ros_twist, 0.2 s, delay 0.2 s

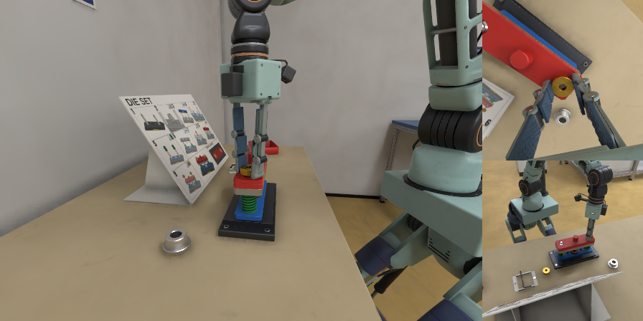R 522 69 137, 1 0 -100, -62 78 0, 32. Base. Camera 565 467 272, -7 -95 -30, -100 7 -1

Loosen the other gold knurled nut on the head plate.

twist: {linear: {x: 0.000, y: 0.000, z: 0.000}, angular: {x: 0.00, y: 0.00, z: 2.19}}
gripper: {position: 0.000}
cmd_vel: {linear: {x: 0.000, y: 0.000}, angular: {z: 0.00}}
